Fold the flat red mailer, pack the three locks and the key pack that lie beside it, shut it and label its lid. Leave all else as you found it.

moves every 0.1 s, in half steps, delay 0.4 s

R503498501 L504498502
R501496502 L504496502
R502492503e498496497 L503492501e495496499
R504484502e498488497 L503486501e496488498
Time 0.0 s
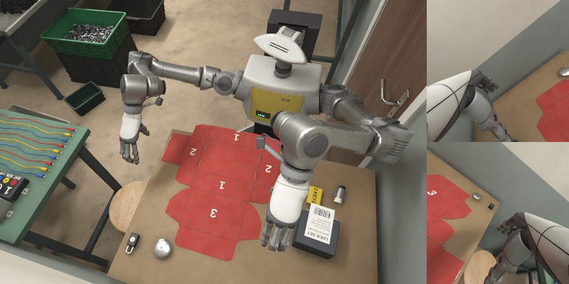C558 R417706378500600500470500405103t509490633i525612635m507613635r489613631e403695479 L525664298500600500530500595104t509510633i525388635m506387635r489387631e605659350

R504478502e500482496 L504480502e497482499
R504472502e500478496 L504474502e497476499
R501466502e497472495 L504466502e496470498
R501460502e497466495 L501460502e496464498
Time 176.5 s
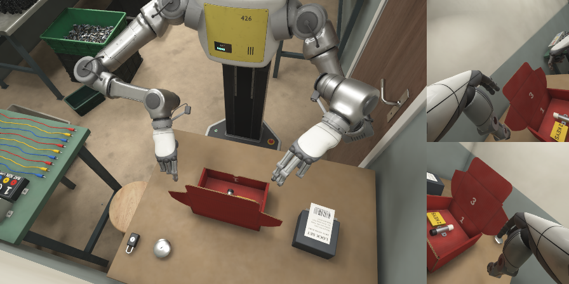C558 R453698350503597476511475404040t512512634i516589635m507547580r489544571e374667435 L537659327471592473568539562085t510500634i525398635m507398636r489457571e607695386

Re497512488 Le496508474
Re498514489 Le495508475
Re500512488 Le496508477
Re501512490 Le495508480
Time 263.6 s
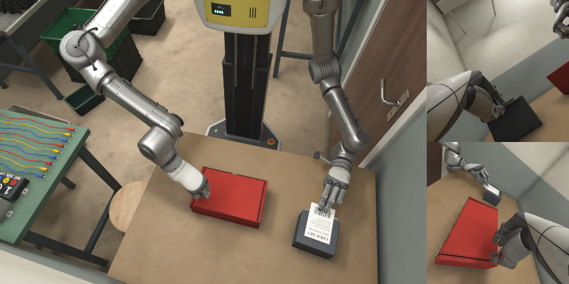C558 R471704334498600502582502443021t515532634i525569636m507569635r489543571e395622408 L574718322463548421521588544000t517458634i525444635m506444635r489457565e594692455

L490434527t499492497r500498499
L459446525498498501500t499492497e542480519
L427462525498496501500t499492497
L409478524497496499500t499492497
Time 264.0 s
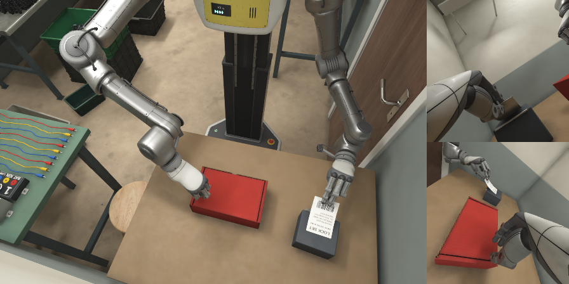C558 R471703335498600502582502443021t515532634i525569636m507569635r489543571e395622408 L575708326463549421521587544000t517457633i525445635m506445635r489455561e602689461

L401488522497496499500t499492497
L398490521498496501500t498491497
L398492521498498501500t498491497e487508475
L398494521498498501500t498491497e471516478
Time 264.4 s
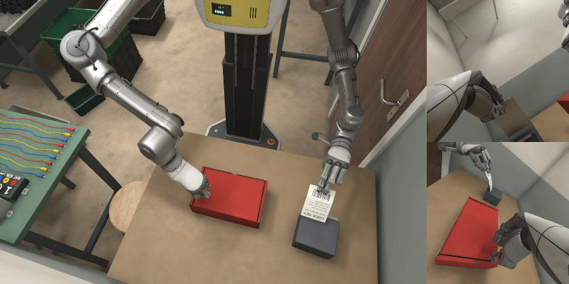C558 R471704335498600502582503443021t515532634i525569636m507569635r489543571e395622408 L567697331464549420520587544000t517458633i525445635m506445635r489453560e612684466

L400492520498496501500t498492497e461520477
L399492523t498492497e453522479
L399492523500498500500t498492497m500503498
L400494520498496501500t498492497
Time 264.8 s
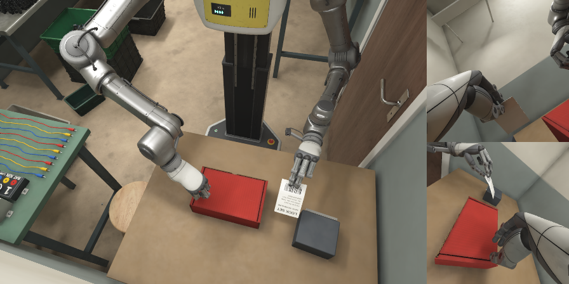C558 R471704334498600502582502443021t515532634i525569636m507569635r489543571e395622408 L545695335466547419518588544000t517458633i525445635m506445635r489453560e612684463

L402492519497496499500t498491497e420526494
L405492520t497492498m500503499e426520493
L414496519500498500500t497492498e447512478
L443512513t497492497e475506473
